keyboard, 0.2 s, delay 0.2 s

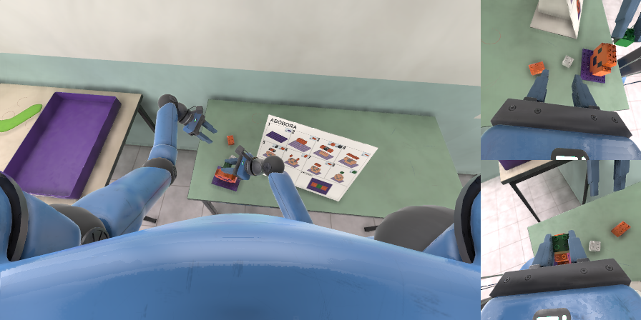R -56 739 306, -75 61 26, 33 0 94, 31. L -132 755 462, 67 71 -22, -31 0 -95, 47. Base. Camera 891, 0 91 41, 100 0 0

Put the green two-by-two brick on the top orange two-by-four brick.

R> a1 f6 x31
